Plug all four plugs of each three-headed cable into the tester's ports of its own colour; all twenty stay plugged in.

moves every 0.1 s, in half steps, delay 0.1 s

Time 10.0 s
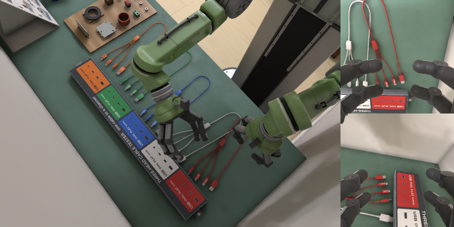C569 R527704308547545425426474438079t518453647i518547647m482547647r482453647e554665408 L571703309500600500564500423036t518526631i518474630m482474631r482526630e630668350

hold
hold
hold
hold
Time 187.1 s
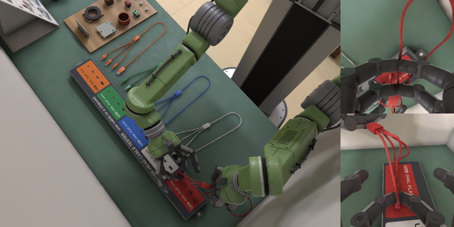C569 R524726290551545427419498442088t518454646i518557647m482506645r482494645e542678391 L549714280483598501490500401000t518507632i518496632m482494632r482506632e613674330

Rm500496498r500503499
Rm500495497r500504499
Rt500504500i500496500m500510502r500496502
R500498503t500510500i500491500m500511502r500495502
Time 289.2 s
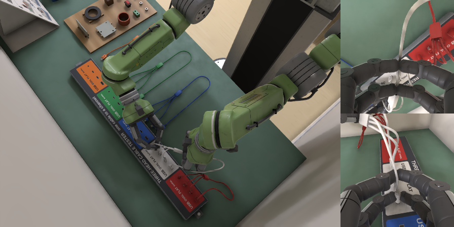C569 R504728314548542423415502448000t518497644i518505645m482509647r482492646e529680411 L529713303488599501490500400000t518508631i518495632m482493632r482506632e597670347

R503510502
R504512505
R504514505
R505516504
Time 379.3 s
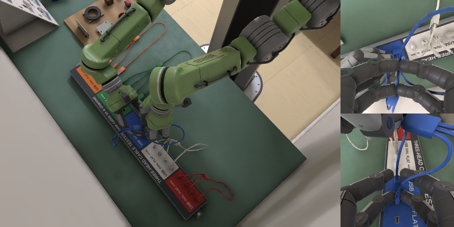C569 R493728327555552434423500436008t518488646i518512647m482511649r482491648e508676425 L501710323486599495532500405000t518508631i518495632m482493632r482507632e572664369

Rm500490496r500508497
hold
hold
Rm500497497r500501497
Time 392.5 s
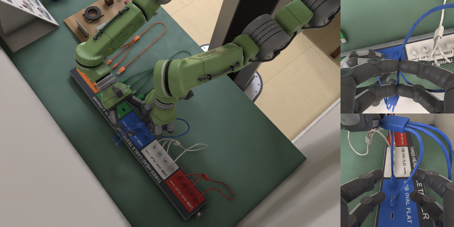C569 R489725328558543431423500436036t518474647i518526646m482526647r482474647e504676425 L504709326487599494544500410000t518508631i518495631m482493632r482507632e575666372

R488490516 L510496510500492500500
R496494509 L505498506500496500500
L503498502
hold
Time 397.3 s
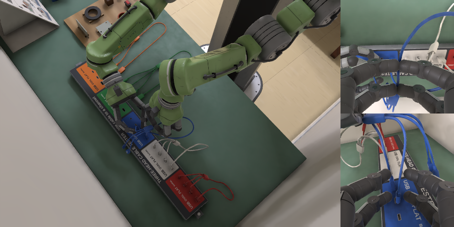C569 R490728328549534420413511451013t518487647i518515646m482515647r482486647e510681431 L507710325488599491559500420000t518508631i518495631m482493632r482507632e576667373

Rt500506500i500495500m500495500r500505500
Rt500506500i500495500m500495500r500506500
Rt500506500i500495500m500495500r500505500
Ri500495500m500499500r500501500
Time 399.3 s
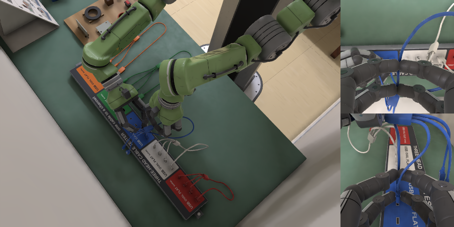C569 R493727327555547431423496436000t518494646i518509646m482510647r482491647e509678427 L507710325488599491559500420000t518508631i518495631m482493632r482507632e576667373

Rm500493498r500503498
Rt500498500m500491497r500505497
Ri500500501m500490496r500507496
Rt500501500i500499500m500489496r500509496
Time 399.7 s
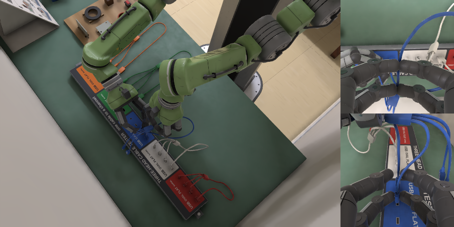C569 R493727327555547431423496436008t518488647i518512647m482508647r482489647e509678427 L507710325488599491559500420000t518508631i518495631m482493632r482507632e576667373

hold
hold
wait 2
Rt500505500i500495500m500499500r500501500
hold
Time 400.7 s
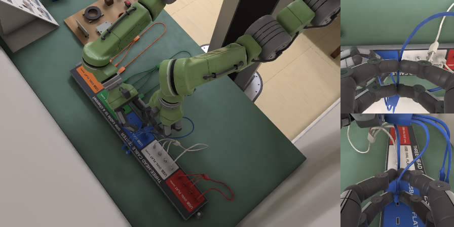C569 R493727327555547431423496436000t518494646i518505646m482507647r482489647e509678427 L507710325488599491559500420000t518508631i518495631m482493632r482507632e576667373

Rt500517490i500475484m500471482r500529483
Rt500509495i500486492m500480490r500519491
Rt500501498i500496498m500490496r500510496
R501500498506494505500t500498500i500500499m500494498r500506498
R501500496512490507500t500499499i500500499
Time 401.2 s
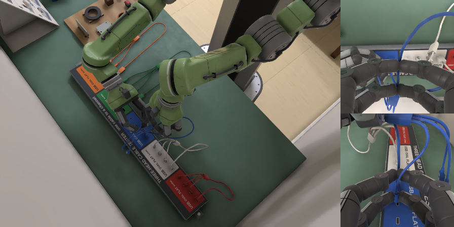C569 R493727327555547431423496436000t518493645i518505645m482507647r482489647e508677426 L507710325488599491559500420000t518508631i518495631m482493632r482507632e576668373

R501498496509492504500m500493497
R503500500503496502500
Rt500517491i500477486m500470482r500530483
Rt500531477i500458464m500452458r500548460
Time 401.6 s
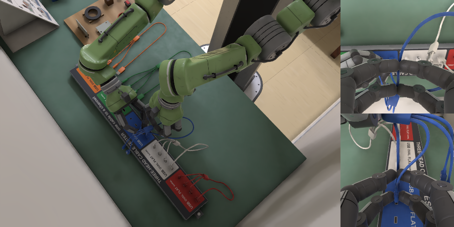C569 R493728327557552436427497432000t518492645i518506645m482508647r482489647e507675424 L507710325488599491559500420000t518508631i518495631m482493632r482507632e576667373

Rt500533473i500456458m500450451r500551453
Rt500527480i500463468m500455461r500546463
Rt501520486i500470478m500461471r500540473
Rt501514491i500477485m500468480r500532481
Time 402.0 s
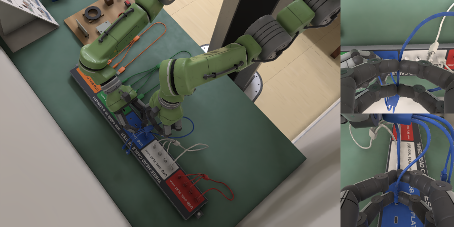C569 R493727327557552436427497432000t518495643i518504643m482506646r482490646e507675424 L507710325488599491559500420000t518508631i518495631m482493632r482507632e576667373

Rt500507495i500486492m500476487r500524488
R502500501t500501498i500496497m500485493r500515493
R502502501t500495501i500506502m500494498r500506498
R502502501
R502502501
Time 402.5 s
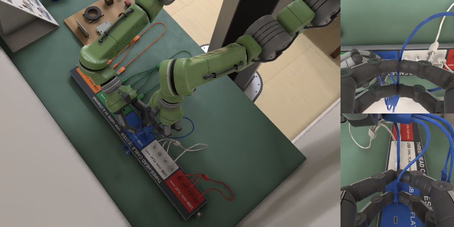C569 R493728327557552436427497432000t518491643i518506644m482507647r482489647e507675423 L507710325488599491559500420000t518508631i518495631m482493632r482507632e576667373

R502502501t500516492i500479487m500470482r500530483
R502504501t500532478i500458464m500453458r500548460
Rt500537469i500454450m500446440r500555443
Rt500530476i500460462m500450451r500551453
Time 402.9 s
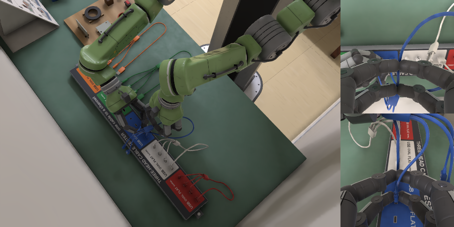C569 R493728327557552436427497432000t518495642i518504642m482506646r482490646e506675423 L507710325488599491559500420000t518508631i518495631m482493632r482507632e576667373

Rt500524482i500466471m500455461r500546463
Rt500518487i500472479m500460470r500541472
Rt500512492i500479487m500467479r500534480
Rt500506496i500488494m500475486r500526487
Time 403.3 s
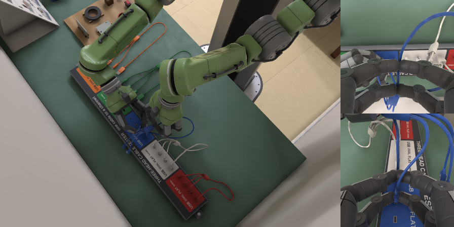C569 R493728327557552436427497432000t518495641i518504641m482506646r482490646e506675423 L507710325488599491559500420000t518508631i518495631m482493632r482507632e576667373

Rt500500499i500497499m500484492r500517493
Rt500494503i500507504m500493498r500507498
Ri500507504m500494498r500506498
hold
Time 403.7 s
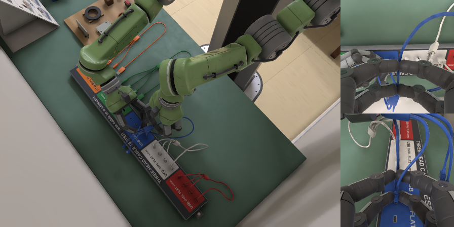C569 R493728327557552436427497432003t518489644i518508644m482508647r482489647e506675423 L507710325488599491559500420000t518508631i518495631m482493632r482507632e576667373

Rt500500501i500501501
R504502501t500516492i500478487m500472483r500528485
Rt500532479i500458466m500454461r500547463
Rt500538469i500453450m500446441r500555444
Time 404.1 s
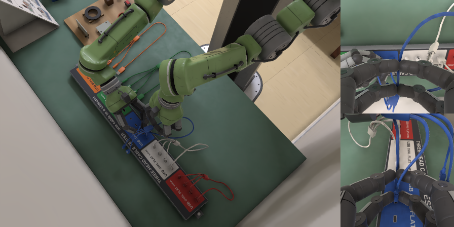C569 R493728327557552436427497432000t518494642i518504642m482506646r482490646e506675423 L507710325488599491559500420000t518508631i518495631m482493632r482507632e576667373

Rt500534471i500457454m500447442
Rt500530474i500459459m500449447r500552450
R502498501t500525480i500464468m500453458r500548460
Rt500519486i500470476m500458467r500543469
R502496504t500513491i500477484m500464476r500536477
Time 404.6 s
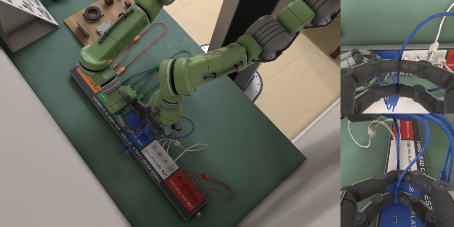C569 R493728327557552436427497432000t518495641i518504642m482506646r482490646e506675423 L507710325488599491559500420000t518508631i518495631m482493632r482507632e576667373

Rt500508495i500485491m500471483r500529484
R500498503t500502498i500494497m500480489r500520490
R500500503t500497501i500503502m500489495r500511496
R503502502t500494503i500508504m500494498r500506498
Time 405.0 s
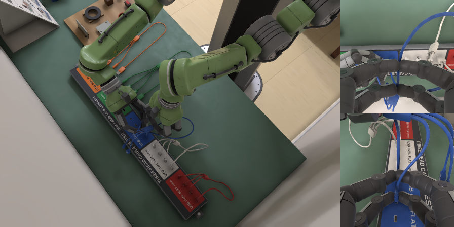C569 R493728327557552436427497432000t518493641i518504642m482507647r482490646e506675424 L507710325488599491559500420000t518508631i518495631m482493632r482507632e576667373

R503504502i500507504
Rt500507498i500491496m500480490r500520491
Rt500527484i500465474m500458468r500541470
Rt500539470i500452450m500446443r500554446
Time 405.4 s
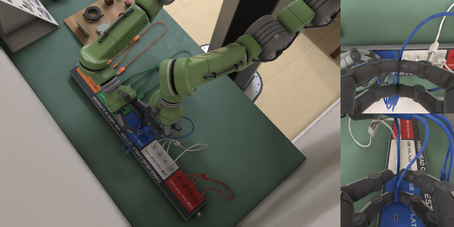C569 R493729327557552436427496432000t518492642i518505643m482507647r482490647e506675424 L507710325488599491559500420000t518508631i518495631m482493632r482507632e576667373

Rt500532474i500458458m500448446r500552449 L503498500
Rt500526480i500464468m500452457r500548459
Rt500520485i500470476m500457466r500542468
Rt500514491i500476484m500464475r500536477
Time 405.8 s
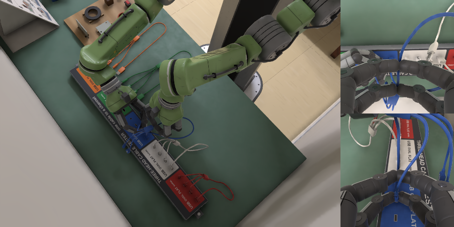C569 R493729327557552436427497432000t518495641i518504641m482506646r482491646e506675424 L507710325488599491559500420000t518508631i518495631m482493632r482507632e576667373

Rt500508495i500484491m500471483r500528484
Rt500502499i500493497m500479490r500520491
Rt500496501i500503502m500489495r500510496
Rt500494503i500507504m500494498r500506498
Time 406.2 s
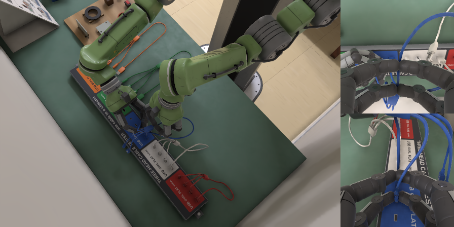C569 R493729327556552436427497432000t518492642i518505642m482507647r482490647e506675424 L507710325488599491559500420000t518508631i518495631m482493632r482507632e576667373

Rr500506498
Rt500498502i500503502m500493497
Rt500502501i500499500
Rt500509498i500489496m500485493r500515494
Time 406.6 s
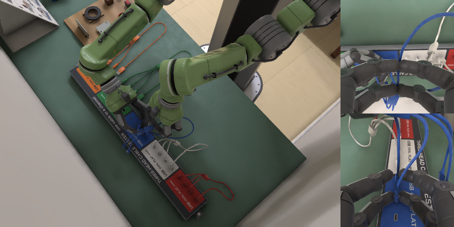C569 R493729327556552436427497432006t518488644i518510645m482508647r482489647e506675424 L507710325488599491559500420000t518508631i518495631m482493632r482507632e576667373

R503500500t500526486i500466477m500462473r500538475
R503496500t500537472i500453455m500448449r500552451
R502496501t500535470i500455453m500447444r500553446
Rt500529477i500461464m500451455r500549457
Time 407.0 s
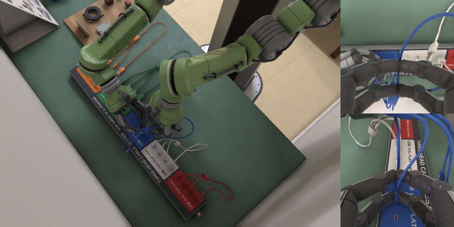C569 R493729327557552436427497432000t518495642i518504643m482506646r482491646e506675424 L507710325488599491559500420000t518508631i518495631m482493632r482507632e576667373

R500496503t500523483i500466473m500456465r500544467
Rt500517488i500473480m500462473r500537475
R500496503t500511493i500481488m500469481r500530483
Rt500505496i500490494m500478488r500522489
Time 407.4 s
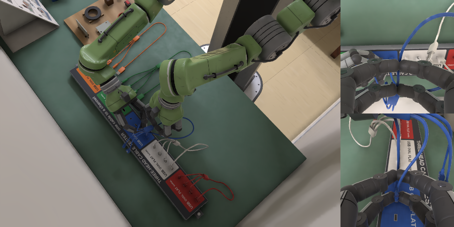C569 R492728327557552436427497432000t518494642i518504643m482507647r482490646e506675424 L507710325488599491559500420000t518508631i518495631m482493632r482507632e577667373

Rt500498500i500499500m500487494r500512495
Rt500494502i500507503m500494498r500506498
Rt500494502r500506498
Rt500496501
Rt500516492i500479487m500470482r500530483
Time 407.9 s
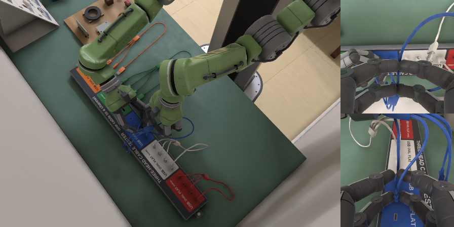C569 R492728327557552436427497432006t518488644i518510645m482508647r482489647e506675424 L507710325488599491559500420000t518508631i518495631m482493632r482507632e577667373

Rt500533478i500458464m500452458r500548461
Rt500538469i500453450m500446440r500554443
Rt500534472i500457455m500447441r500554444
Rt500529476i500460462m500449449r500551452
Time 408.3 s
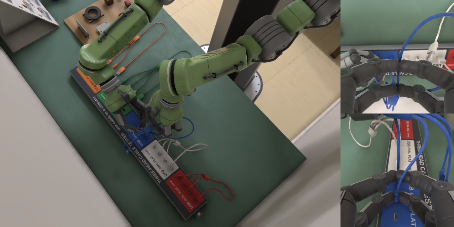C569 R492728327557552436427497432000t518495641i518504641m482506646r482491646e506675424 L507710325488599491559500420000t518508631i518495631m482493632r482507632e577667373

Rt500524482i500465471m500453459r500546462
Rt500518487i500471478m500458468r500541470
Rt500512492i500479486m500465477r500534479
Rt500506496i500487493m500472484r500527486
R503500502t500501499i500496498m500481490r500518492
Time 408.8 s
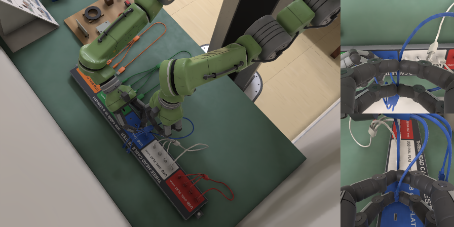C569 R492728327557552436427497432000t518494641i518504641m482507647r482491646e506675424 L507710325488599491559500420000t518508631i518495631m482493632r482507632e577667373

R503502502t500495502i500505503m500491496r500508497
Rt500494503i500507504m500494497r500506498
R502504501r500506498
R503502500t500513494i500483490m500472484r500527485
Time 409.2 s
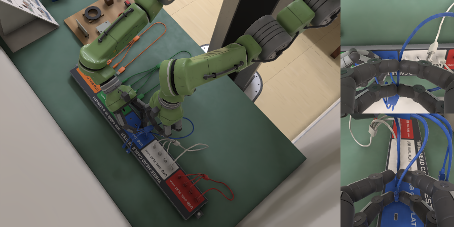C569 R492729328557552436427497432006t518488644i518510645m482508647r482490647e506675424 L507710325488599491559500420000t518508631i518495631m482493632r482507632e577667373

R504502498t500531480i500460467m500453461r500546463
Rt500539469i500453449m500446441r500554443
R506500499t500531477i500460462m500449450r500551452
R507500498t500525482i500465471m500454460r500546462
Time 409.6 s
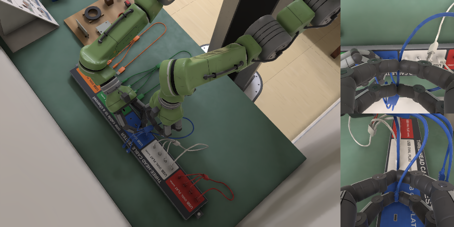C569 R493729327557552436427497432000t518495641i518504641m482506646r482491646e506675423 L507710325488599491559500420000t518508631i518495631m482493632r482507632e576667373

Rt500518487i500472479m500459469r500540471
Rt500513492i500479487m500466478r500534480
Rt500507495i500487493m500474485r500526486
Rt500500499i500496499m500482492r500517493
